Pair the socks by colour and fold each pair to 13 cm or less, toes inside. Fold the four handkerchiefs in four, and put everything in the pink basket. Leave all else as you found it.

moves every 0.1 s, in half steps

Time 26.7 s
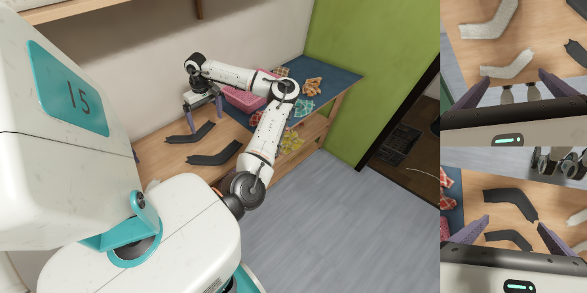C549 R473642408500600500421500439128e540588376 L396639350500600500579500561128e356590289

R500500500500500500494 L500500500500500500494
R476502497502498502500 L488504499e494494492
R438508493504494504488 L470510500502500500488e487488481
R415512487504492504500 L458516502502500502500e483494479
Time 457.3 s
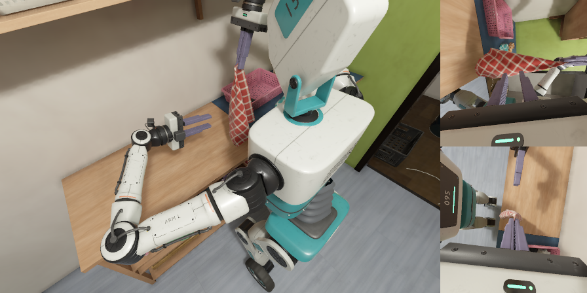C549 R510587422476595481439500579002e584567454 L479626397576526559515404522030e435618283

hold
hold
hold
hold
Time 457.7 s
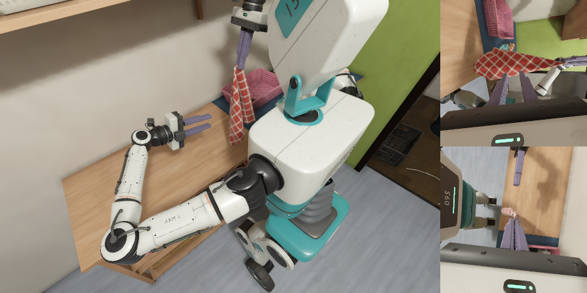C549 R510587422476595481439500579002e584567454 L479626397576526559515404523030e435618283

hold
hold
hold
L500504500512504509500
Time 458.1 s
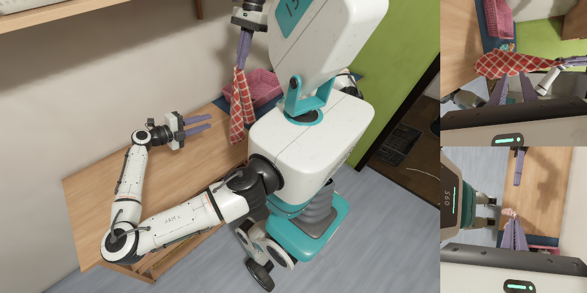C549 R510587422476595481439500579002e584567454 L479626397576526559515404523030e435618283

L502510500523508519500
L502514502529508522500
L504512502529508522500
L504514500527508521500
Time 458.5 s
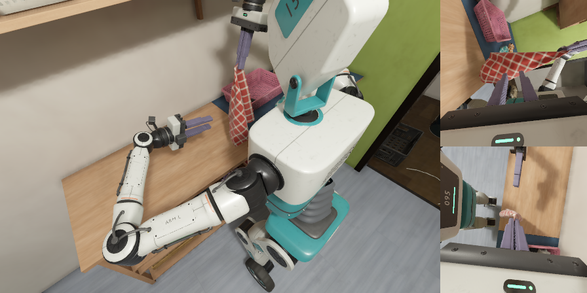C549 R510587422476595481439500579002e584567454 L479629397576525560530405502030e435619282

L504518502527508521500
L504518502527508521500
L504518502527508521500
L504520502529506520500
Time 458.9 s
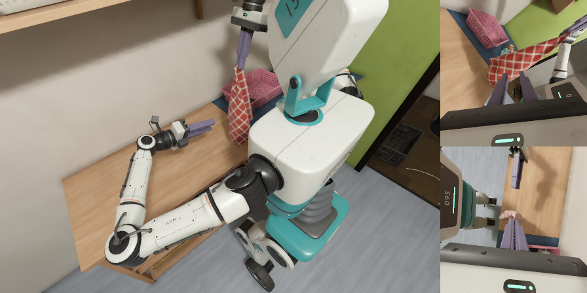C549 R510587422476595481439500579002e584567454 L480632398575525561545413481030e435622282

L502520502529506520500e502504496
L502520502527508521500
L504520502527508521500
L504522502527508521500
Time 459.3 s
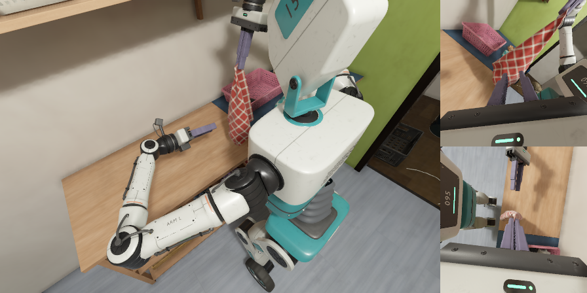C549 R510587422476595481439500579002e584567454 L481637398575524562556427460030e436623282

L504522502527508521500
L504520502527506521500
L504520502527506521500
L504520502527508521500
